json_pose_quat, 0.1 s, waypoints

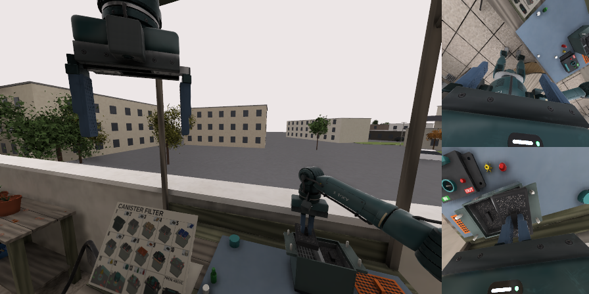R 505 -476 227, 0 1 -100, 64 77 1, 11. L 352 20 607, 0 0 -100, 0 -100 0, 110. Base. Camera 118 -27 608, 95 -29 -14, -29 -96 0
{"right": {"position": [0.505, -0.476, 0.227], "rotation": [0.002, -0.341, -0.940, -0.004], "gripper": 0.011}, "left": {"position": [0.352, 0.020, 0.607], "rotation": [0.001, 1.000, 0.000, 0.001], "gripper": 0.110}, "base": [0.000, 0.000, 0.000]}

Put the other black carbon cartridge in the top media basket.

{"right": {"position": [0.506, -0.489, 0.204], "rotation": [0.002, -0.299, -0.954, 0.001], "gripper": 0.008}}
